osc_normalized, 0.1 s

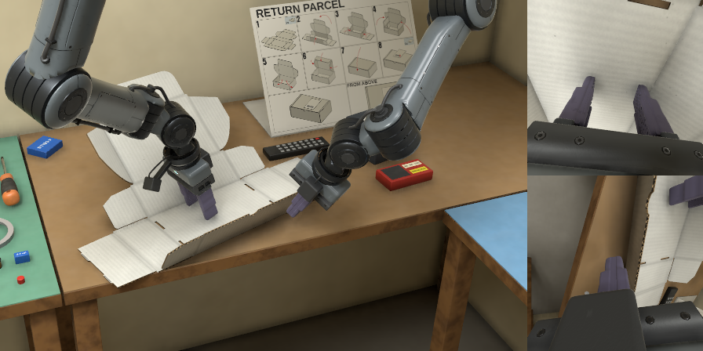R 44 -83 62, 50 9 -86, 83 23 51, 0. L 221 6 18, -1 -28 -96, 100 -5 0, 52. Base. Camera -847 821 917, 63 -58 -53, -67 -74 2

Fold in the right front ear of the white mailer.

[0.002, -0.078, 0.005, -0.024, -0.036, 0.218, 1.00, 0.000, 0.000, 0.000, 0.000, 0.000, 0.000, -0.11, 0.000, 0.000, 0.000]
